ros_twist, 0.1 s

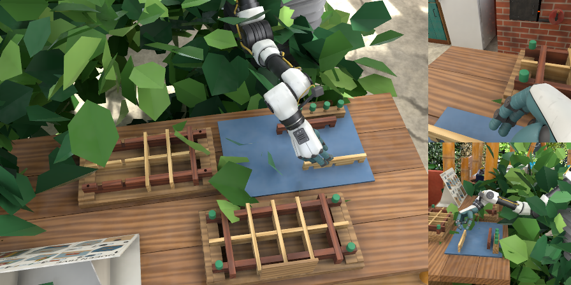R 682 -140 87, 12 59 -80, 98 -20 -1, 19, tips 15 30 125, 23 63 125, 6 64 125, -10 40 66, -22 39 59. Base. Camera 1208 -634 1172, -52 15 -84, 33 94 -4

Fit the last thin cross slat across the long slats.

twist: {linear: {x: 0.010, y: 0.016, z: -0.080}, angular: {x: -0.15, y: 0.00, z: -0.01}}
gripper: {position: 0.019}
thumb: {thumb_x: 0.000, thumb_y: 0.000, thumb_z: 0.000}
index: {index_x: 0.000, index_y: 0.000, index_z: 0.000}
middle: {middle_x: 0.000, middle_y: 0.000, middle_z: 0.000}
ring: {ring_x: 0.000, ring_y: 0.000, ring_z: 0.000}
little: {little_x: 0.000, little_y: 0.000, little_z: 0.000}
cmd_vel: {linear: {x: 0.000, y: 0.000}, angular: {z: 0.00}}
